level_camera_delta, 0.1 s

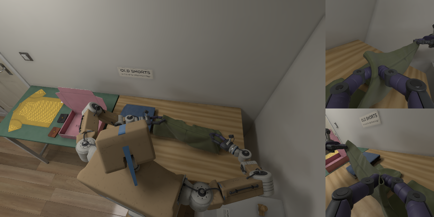R 273 1080 577, -65 21 73, 74 37 56, 0, tips 0 -5 147, 0 8 148. L -46 1083 707, 98 17 13, 19 -37 -91, 0, tips 0 4 146, 0 -12 148. Base. Camera 2144, -4 80 60, 100 5 0

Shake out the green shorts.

R502500500t500533477i500454463 L500500500t500469478i500546466 B500500500
